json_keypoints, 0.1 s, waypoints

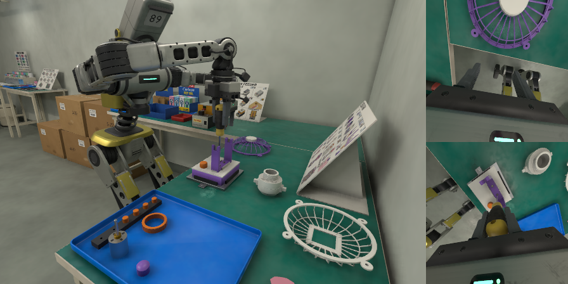R 501 -87 213, 0 0 -100, 95 -31 0, 33. L 357 265 98, 0 0 -100, -1 -100 0, 70. Base. Camera 819 -695 375, -47 82 -33, 86 50 3
{"right": {"points": [500.3, -87.9, 333.1, 475.7, -79.1, 213.1, 525.7, -95.7, 213.2]}, "left": {"points": [356.9, 264.4, 218.0, 357.1, 219.6, 98.0, 357.8, 309.6, 98.1]}, "base": [0.0, 0.0, 0.000]}

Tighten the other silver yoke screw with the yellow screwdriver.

{"right": {"points": [500.5, -88.3, 333.9, 490.5, -87.3, 213.9, 510.5, -88.2, 213.9]}, "left": {"points": [358.0, 264.2, 218.2, 357.1, 218.4, 98.4, 357.8, 308.4, 97.9]}, "base": [0.6, 0.0, 0.000]}
